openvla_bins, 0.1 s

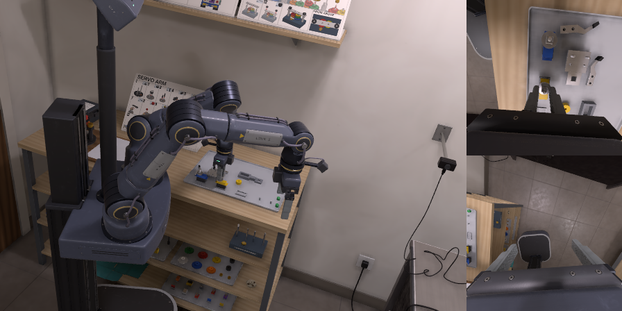R 148 138 1298, -13 84 52, 1 53 -85, 110. L -56 87 1895, -13 84 52, 34 -46 82, 20. Base. Camera 1136, 13 -84 -52

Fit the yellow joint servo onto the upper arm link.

128 128 128 128 128 128 255 128 130 129 128 128 128 47 128 128 128
